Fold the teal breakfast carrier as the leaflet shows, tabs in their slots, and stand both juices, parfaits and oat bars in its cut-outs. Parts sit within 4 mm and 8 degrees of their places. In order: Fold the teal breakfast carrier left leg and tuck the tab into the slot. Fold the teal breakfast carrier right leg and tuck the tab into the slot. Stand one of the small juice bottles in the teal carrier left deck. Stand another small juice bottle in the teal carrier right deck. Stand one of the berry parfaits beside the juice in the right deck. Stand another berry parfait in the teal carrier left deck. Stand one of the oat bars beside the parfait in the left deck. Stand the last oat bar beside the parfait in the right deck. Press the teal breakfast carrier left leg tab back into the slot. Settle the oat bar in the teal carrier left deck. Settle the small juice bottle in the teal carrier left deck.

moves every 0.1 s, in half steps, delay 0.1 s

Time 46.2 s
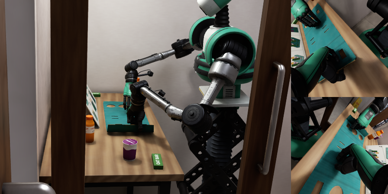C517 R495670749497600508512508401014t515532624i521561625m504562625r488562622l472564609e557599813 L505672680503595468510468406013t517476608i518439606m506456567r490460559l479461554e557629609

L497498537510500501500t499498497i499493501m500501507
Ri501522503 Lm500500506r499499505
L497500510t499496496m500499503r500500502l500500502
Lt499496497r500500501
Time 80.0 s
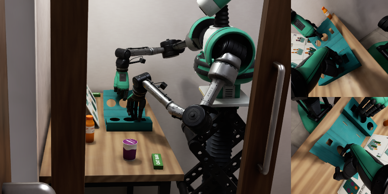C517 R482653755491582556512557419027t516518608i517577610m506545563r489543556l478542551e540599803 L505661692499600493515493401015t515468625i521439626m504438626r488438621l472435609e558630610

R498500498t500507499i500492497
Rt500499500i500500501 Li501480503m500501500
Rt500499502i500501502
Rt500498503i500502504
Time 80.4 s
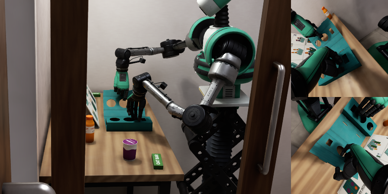C517 R482653755491583556512556418027t516518608i517577610m506545563r489542556l478542551e540599803 L505661692499600493515493401015t515468625i521439626m504438626r488438621l472435609e558630610

Rt499494507i499506506m500499504r500499504l500500502
Rt499494505m500499507l501498505 Li502481502
Rt499495504i499504502m500499507r501497505l501497505
Rt500497501m500500506r501499505l501498504 L502522500
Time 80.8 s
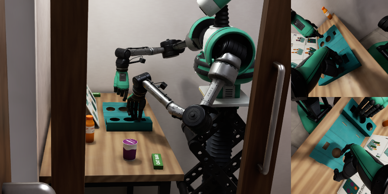C517 R482653755491583555512556418036t515512615i516583617m506543569r490541560l478541554e540599803 L504661692499600493515493401015t515468625i521438626m504439626r488438621l472435609e558630610

Rt500498501m500500504r500499505l500500503
Rr500501503l500500502 Li501481503
Rt500499500r500500502l500500502 Lm500499500
hold
Rl501500501
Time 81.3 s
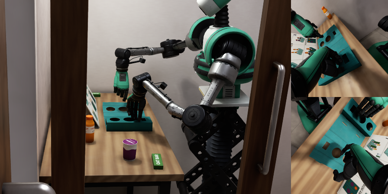C517 R482653755491583555512556418039t515509616i515584617m506543574r490540566l478539559e540599803 L505661692499600492515493401015t515468625i521438625m504438626r488438621l472435609e558630610

hold
Rm500500501 Li501482503
R496502503
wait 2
R498502502496500499500t500500499i500500499
R505512518475500495500t500502500i500498500 L502522498
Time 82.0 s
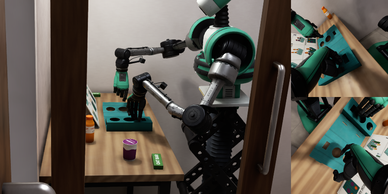C517 R481653755491583555512556418039t515509616i515584617m506543575r490540566l479539559e540599803 L505661692499600492515493401015t515468625i521438625m504438626r488438621l472435609e558630610

R513522535454500490500t500506500i500494500m500500498r500500499l500500499
R516526544442500488500t500504494i500496494m500501500r499500500l500499500 L502522500
R517528546438500489500t500505499i500496499m500500499r500500499l500500499
R516532542438500489500t500498498i500502498m500500501r500500501l500500501
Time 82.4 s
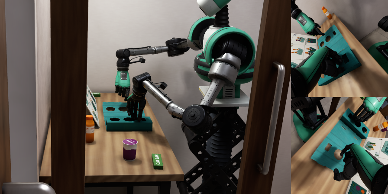C517 R484657760496595529515530406032t515514614i515579615m506543574r490540565l479539559e549597810 L505661692499600492515493401015t515468625i521438625m504438626r488438621l472435609e558630610

R514538538440502490500t501502495i501498495
R515548532442502490500i501499494
R516556524446500490500i501497496
R513548506461500493500t500504498i500497499e495534480
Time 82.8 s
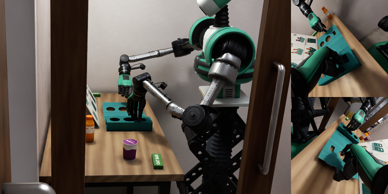C517 R488665766502599485515485402029t516516608i516577609m506543574r490540566l479539560e557599813 L505661692499600493515493401015t515468625i521438625m504438626r488438621l472435609e558630610

R509534491479500495500t500505499i500496499
R505516481t501505500i501495500 Li501482503
R505508477i501495500
R503504479510500503500i500496500
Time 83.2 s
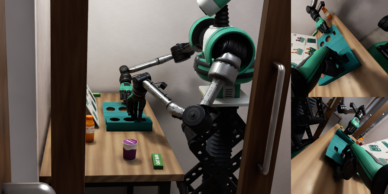C517 R490672764506594466514465407022t516521606i517573608m506543574r490540566l479539560e556605810 L505661692499600492515493401015t515468625i521438625m504438626r488438621l472435609e558630610

R502506484521500505500t500501500
R501506490533500505500t500501500i500499500
R499506494541500506500t500501499i500498500r500500499
R499506494541500506500t500506498i501495500m500500497r500500497l500500498
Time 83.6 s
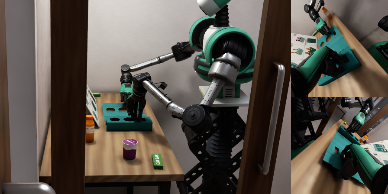C517 R491673761503598480515480403020t517521607i517569607m506543574r490540566l479539560e557603811 L505661693499600492515493401015t515468625i521438625m504438626r488438621l472435609e558630610

R499504494539500507500t500508497i501494499l501500497
R499502494539500507500m500500497r500500497
R499500492539500507500i500498501m500500497r500500497l501501497
R500496488539498507500t500506498i500500502m500500497r500500497
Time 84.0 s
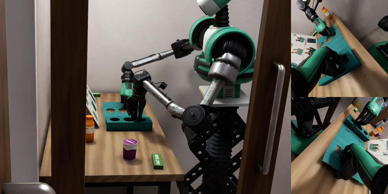C517 R491673761499600509515509402017t517522608i518565604m506543571r490540563l479539557e556599813 L505661693499600492515493401015t515468625i521438625m504438626r488438621l472435609e558630610

R501494482537498507500t500505498i500502502m500500497r500500497l500500498
R502490471525500505500t500504498i500501502m500500497r500501498l500500498
R505490463t499503498i499502502
R506492459500500500500t499502498i499503502m500500501r500501500l500501500
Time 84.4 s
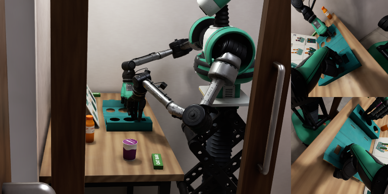C517 R491672760495595532514532406015t518523608i518563605m506544568r490540560l479540554e553599811 L505661693499600492515492401014t515468625i521439625m504438626r488438621l472435609e558630610

R506496459492500497500r500501502l500500502
R504500469i499504501m500500506r500500504l500500504
Rt499505496m500500506
Rt499507495m500500505r499500503
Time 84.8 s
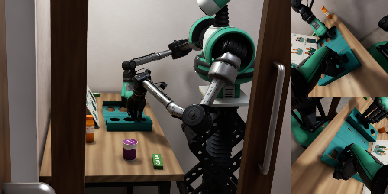C517 R492670755496595530514530406020t518520610i517567607m506543569r490541562l479540556e552600810 L505661693499600492515492401014t515468625i521439625m504438626r488438621l472435609e558630610

Rt498508494i500501500l500500502
R498500498500500500500t498509493r500500502 Li501480503
Rt498510493l500499501
Rt498510494
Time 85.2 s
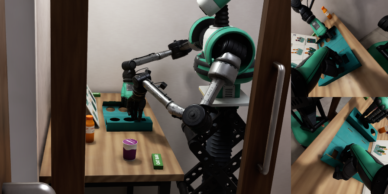C517 R492670755495595530514530406021t518520608i517569608m506543574r490541565l478540559e553600810 L505661693499600492515492401014t515468625i521439625m504438625r488438621l472435609e558630610

hold
Rt499510495 Li501480502m499500499
Li501479502
R503502481498498498500t499510495
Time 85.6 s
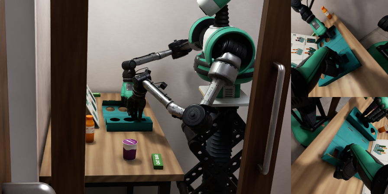C517 R491670756495595530513531406019t517523606i517569608m506543574r490541565l478539559e553600811 L505661693499600492515492401014t515468625i521439625m504438625r488438621l472435609e558630610

R508502473495498497500 Lm500500501
R508502475 L502520498i501481504
Rt501507497 Li501481504m501500501
R501500494500498498500 L500522498i500482504
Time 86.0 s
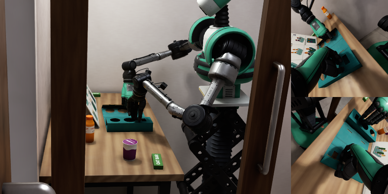C517 R492670752496596528514529405013t515528603i517569608m506543574r490541566l478539559e552601810 L505661692499600492515492401015t515468625i521437625m503439625r488438621l472435609e558630610

Rt502504499
R500502498t502502500
Rt502500502i500498500
R495502507496498499500t501499503l501500500 Li501481503
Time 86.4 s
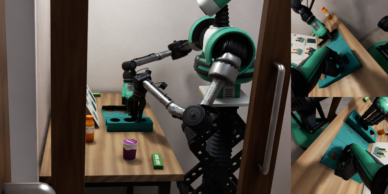C517 R493670752496596528515529405012t517530603i517569608m506543574r490541566l478539559e552601810 L505661693499600493515493401015t515468625i521438625m504439625r488438621l472435609e558630610

R488498518492496499500t501501502i501496499m500500498r500500499l501500499
R486502528487496496500m500500497r500500497l501500498
R486506532481498495500t500504500i500496499m500500497l500500497
R490506526479500497500t500505499i500496499m500500497r500500497
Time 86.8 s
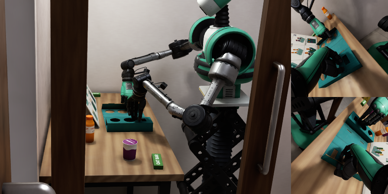C517 R491670756497598521518521404010t518529605i518565607m506543572r490541564l479539558e553600811 L505661693499600493515493401015t515468625i521438626m504439625r488438621l472435609e558630610

R494504515483500496500t500505499i500496499m500500497r500501498l500501498
R495504507490500497500t501505499i501496499m500500497r500501498l500501498 L502522498
R496504503492500497500t501505499i501496499
R498502502t501506499i501496499m500501498r500500498
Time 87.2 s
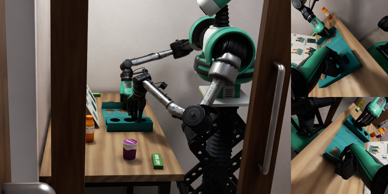C517 R490670758498599510518510402003t518534605i518560606m506543568r490541561l479540555e555600812 L505661693499600492515493401015t515468625i521438626m504439625r488438621l472435609e558630610

R498500500494500499500t500506498i500496499l500500499
R498500500494500499500t500507498i500496499m500501498
R498500502496500499500t500507498i500496499m500500499r499501499
R498502500498500498500t501507498i501495499
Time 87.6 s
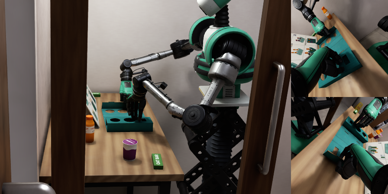C517 R490670759499600505518505402000t518538604i519555605m506544566r490541559l478540554e555600812 L505661693499600492515493401015t515468625i521438626m504439625r488438621l472435609e558630610

Rt501507497i501495498
Rt501508496i501494497 Li501482502
Rt501510495i501493497r500500499l501501499
R500500498i501492497m500500499
R501488490t502512494i502491496
R501474482502500502500t502513493i502490495l500500499
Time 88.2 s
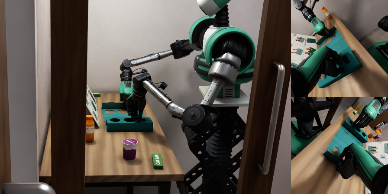C517 R490670759500600505518505402000t518539605i519554606m506544566r490542558l479541553e555600812 L505661693499600492515493401015t515468625i521438625m504439625r488438621l472435609e558630610

R503466475504498501500t502514492i502490494r500501499
R504464471506498501500t501515491i500489493m500501499 Lm499499500
R505464467508500501500t502516490i503489492 Li501482504
R505464465510500503500t502517490i503488491r500500499l500501499 L500522498
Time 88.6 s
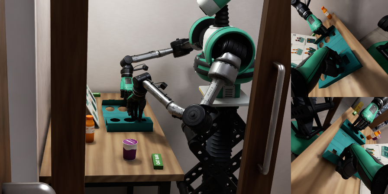C517 R491664756498600508518508402000t518538606i519554607m506544565r490543557l478541552e555598813 L505661693499600492515492401014t515468625i521438625m504439625r488438621l472435609e558630610

R505466461512500502500
R506470457512498502500
R507474452514498502500 Li501480503m501500500
R507480451518500501500i503486489m500500499
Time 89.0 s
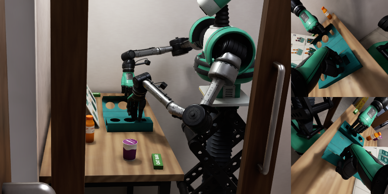C517 R492656750496598517517518403000t517537605i519555609m506545564r490543557l478542551e553597812 L505661693499600492515492401014t515468625i521440625m503438625r488438621l472435609e558630610

R507488449525500503500 Li501479503
R507494449527498502500t503517493i504485487r500501499
R503498463518498501500
R498500484506500501500
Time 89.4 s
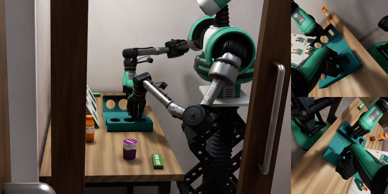C517 R494652741494594534517534408000t517538604i519556609m507545563r490543556l478542551e546600807 L505661693499600492515493401014t515468625i521439625m504438625r488438621l472435609e558630610

hold
hold
Li500480503
hold
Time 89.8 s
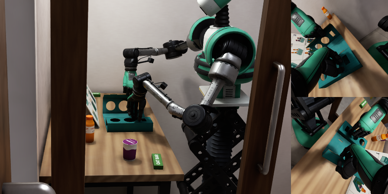C517 R494651739493593537517537409000t518539605i519554607m507545563r490544556l478542551e544601805 L505661693499600492515493401015t515468625i521439626m504438625r488438621l472435609e558630610

R496502501
R496502501 L500524498
Li501480502
hold
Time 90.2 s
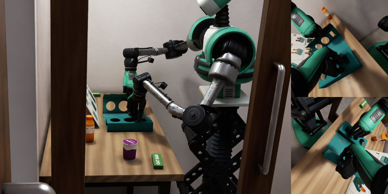C517 R494651740493593537517537409000t518539605i519554607m507545563r490544556l478542551e544600805 L505661693499600493515493401015t515468625i521439626m504438625r488438621l472435609e558630610

R496504499500500500500t502514493i503487491
Rt501507497i502493496 Li501480503
Rt500499500i500499500
Ri500501500
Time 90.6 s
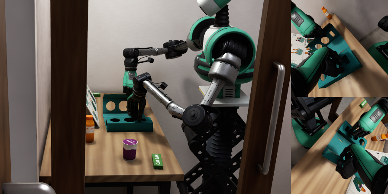C517 R494651740493593537516538409000t518539605i520554607m507545563r490544556l478542551e544600805 L505661693499600492515493401015t515468625i521438625m504438625r488438621l472435609e558630610

Rt500499500i499502500
Rt500499500i500502499
Rt499497500i499503499
Rt499494500i498506499m500499505r500500503l500500502
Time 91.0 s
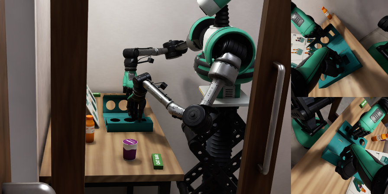C517 R494651739493593537516537409000t518536606i519557607m507545563r490544556l478542551e544601805 L505661693499600492515493401015t515468625i521438625m504438625r488438621l472435609e558630610

R498500500t499494501i499506501m500498507r500498506l501498505
Rt499495501m500498508r500496505l501497505
Rt500496501m500500506r500498505l501498504 Li501480504
R496494503496500499500t499491499i499506500r500500503l500500503
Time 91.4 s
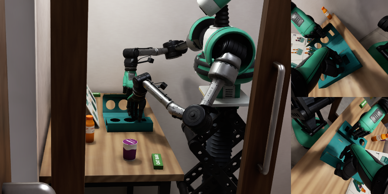C517 R494651739493593537516537409009t517529607i518563607m507543570r490541561l478540555e544600805 L505661693499600492515493401015t515468625i521438625m504438625r488438621l472435609e558630610

R495482507487500496500t498486499i498512500m500501502r500501503l500500502 Li501481503
R495474511483500494500t497487499r500500502l500500502
R496470513481502497500t499495500
R495478509486502498500t501501500m500500501r500499501 L500522498
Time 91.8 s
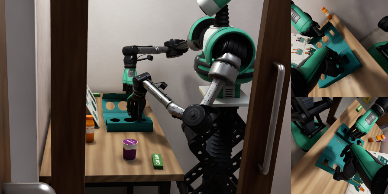C517 R493647740495595530517530406027t516516607i516573608m507544574r490541565l478539559e546599807 L505661693499600493515493401015t515468625i521438626m504438625r488438621l472435609e558630610

Rt501503500 Li501480503
R496500501500500498500t501502500
hold
hold
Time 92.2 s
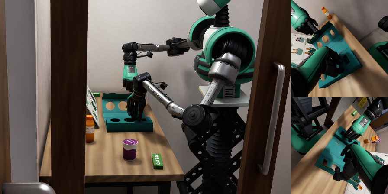C517 R493644741496597523517524404027t516518607i516575608m507544574r490540566l478539559e548597809 L505661693499600492515493401015t515468625i521438625m504438625r488438621l472435609e558630610

Rt500500501i500501502m500500501
Rt501495509i500508511m499501513r500499505l501499501
Rt501486515i501520516m498515535r499500526l502497516 Li500481503
Rt499476514i503524512m498546546r497531552l499511540
Rt497476507i505519505m499558535r497557549l493545546
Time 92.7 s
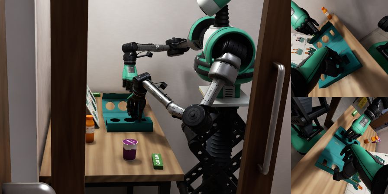C517 R493644741496597524517524404039t517512616i516586620m505545591r490538575l480537564e547597809 L505661692499600492515493401015t515468625i521438626m504438625r488438621l472435609e558630610

Rt500484501m500545514r498564525l492562526
Rt499494499i502504500m500521501r500534504l494548503
Rt500498500m500507499r501515498l500520495
Rt499502501i500498501m500500499r500503499l500508496
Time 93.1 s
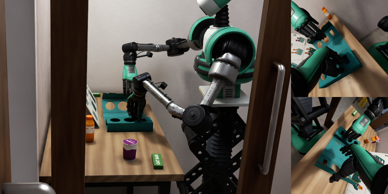C517 R493644741496597524517524404096t516488623i521606624m504603626r487601623l472594607e547598809 L505661693499600492515493401015t515468625i521438626m504438625r488438621l472435609e558630610

R497496508r500502499 Li501481502
R497486519498500498500t500501500m500499500r500501499l500502499
R493480525t500503501i500497501m500497501r500497500
R494480527498500498500t500507502r500494500l500497502
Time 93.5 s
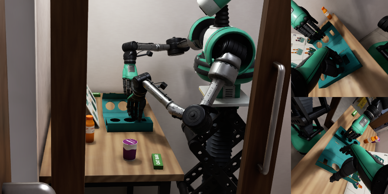C517 R493643743496597523517523404096t515490624i521603625m504604625r488604622l472602603e548596810 L505661692500600492515493401015t515468625i521438625m504438625r488438621l472435609e558630610

R492480529498500498500t500505501i500497500m500497500r500498500l500501500
R493482535496500499500t500504500i500498500m500496500r500497500l500497501
R490486554494500499500i500497499r500497500l500497502
R485490577490500497500i501500500m499500500
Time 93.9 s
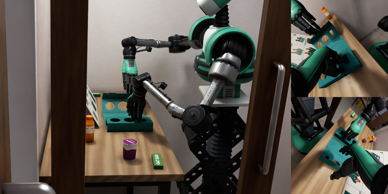C517 R492638749496598521517521404088t515496625i521599626m504600626r488600622l472600605e551593813 L505661692499600492515493401015t515468625i521438625m504438625r488438621l472435609e558630610

R479502596487500496500t500508501i500495501m500498500r500498500 Li500482503
R477518606485500496500t500501500i500498500
R480544588487500496500t500504500i500498500m500499499 Li500483503
R489574550492500497500t500509501i500496501m500498500
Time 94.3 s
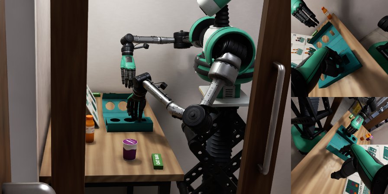C517 R489639768498599511518512402080t515501625i521595626m504597626r488597622l472597606e558588817 L505661692499600492515493401015t515468625i521438625m504438625r488438621l472435609e558630610

R495594519494500499500t500501500i500500499m500499500
R498600502496500499500t500495499i500501499
R503572479496500499500 Li501483504
R507524452492500499500
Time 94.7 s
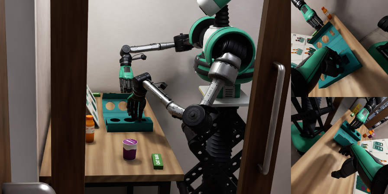C517 R488657775500600505517505402078t515502625i521594625m504596625r488597622l472597606e558593816 L505661693499600492515493401015t515468625i521438625m504438625r488438621l472435609e558630610

R510486440488500498500e498500498
R510468440481500497500e498496500
R508472442477500495500e500504498 Li501480502
R509482438473500496500e497514494
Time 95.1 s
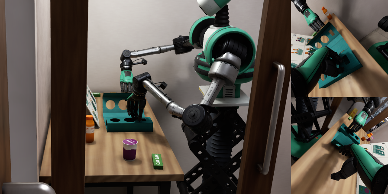C517 R490657763501600496518496402082t515498624i521596625m504595626r488597622l472597606e558595815 L505661693499600492515493401015t515468625i521439626m504438625r488438621l472435609e558630610

R511498434473500494500m500502499e497520490
R511512434475500493500 Li501482502
R509524436477500495500
R510536440477500497500t500501500i500499500r500499500l500499500
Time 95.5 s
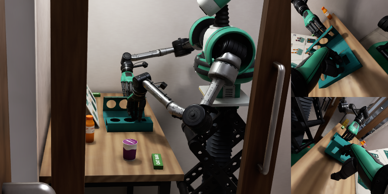C517 R492655748505597477517477404082t515498624i521596625m504594625r488597622l472597606e557599813 L505661693499600492515493401015t515468625i521438626m504438625r488438621l472435609e558630610

R509542448477500497500i500502500 Li500482503
R508540456477500495500t500501500i499500500m500499501l500498501
R505530467479500495500t500503501i500498500m500498501r500497500l500498501
R501516480483500496500t500508501i500495501m500498501r500494500l500496502
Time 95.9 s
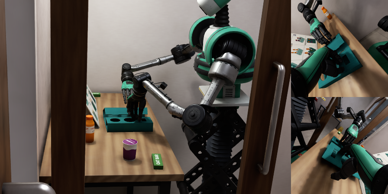C517 R495663737507592460516460410080t515499624i521594625m504595625r488596622l472596606e557608808 L505661693499600492515493401015t515468625i521438625m504438625r488438621l472435609e558630610

R499508490488500498500t500515501i500492501m500496500
R499504494492500497500t501523499i500488500m500495500r500495500l500496502
R499500492494500499500t501519499i500489500m500494500
R500496488496500499500t501516498i500491499m500494500r500495500l501495501
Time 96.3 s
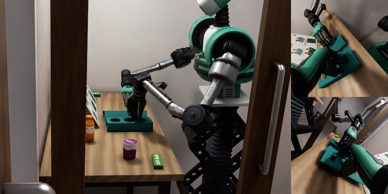C517 R495665733509587451515450415061t515512625i521586626m504590625r488590622l472592608e557612805 L505661693499600492515493401015t515468625i521438625m504438625r488438621l472435609e558630610

R501492482500500500500t500506499i500498500m500498500 Li501482503
R503488475504500501500t500509498i500493499m500492500r500493500l500496500
R504488471510500503500t500506498i500495499m500494499r500495500l499498500
R504490469517500504500t500503499i500498499l499501499
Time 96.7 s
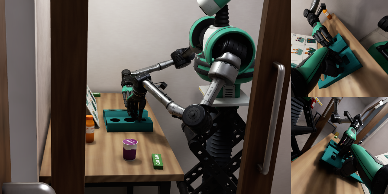C517 R496663730509587451515450415049t516517625i521579626m504584625r488584622l474583611e557612805 L505661693499600492515492401015t515468625i521439625m504438625r488438621l472435609e558630610

R502492471519500503500t499492500i500509500m500505500r500504500l500505499
R501494478516500502500t499490501i500510501m500508501r500506500l499511497
R500498484517500504500t499495501m500504501r500503500l500503499
R500502486519500503500t499497500i500501500m500502500l499506498
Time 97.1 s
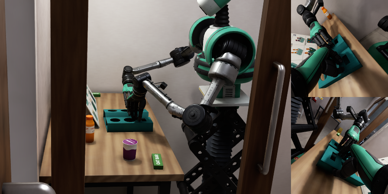C517 R497661725507592462516461409060t516509624i521583625m504584625r488585622l473585610e555610806 L505661693499600492515493401015t515468625i521438625m504438625r488438621l472435609e558630610

R500506486525500505500t499496500i500505500m500506500r500504500l499506498
R502510484531500506500t500491499i500510500m499513500r500510500l499509497e475486497
R498508486527500506500t500492499i500509500m499513500
Rt500494500m500507500l499506498
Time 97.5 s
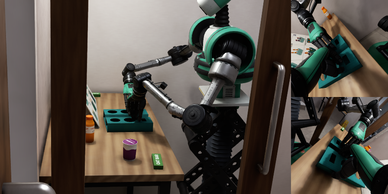C517 R497663722504598480517479404075t515501624i521590626m504591625r488590622l473588609e552608805 L505661693499600492515493401015t515468625i521438625m504438625r488438621l472435609e558630610

R498500500m500499500l499506498
Rt499505501i500501500m500499500r500498500l499504499
Rt500513501i500498500m500498500r500497500
Rt501519501i500493501m500497500l500499500
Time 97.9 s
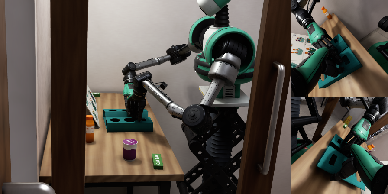C517 R497663722503599485518485403088t515494624i521596626m504597625r488595622l472594607e550607805 L505661693499600492515493401015t515468625i521438625m504438625r488438621l472435609e558630610

R498500498t501521501i500490501m500496500
R499500496502500500500t500515501i500491501r500497500
R499500494t500512501i500494501r500496500
R499500494502500500500t500510501m500499500 Li500482503
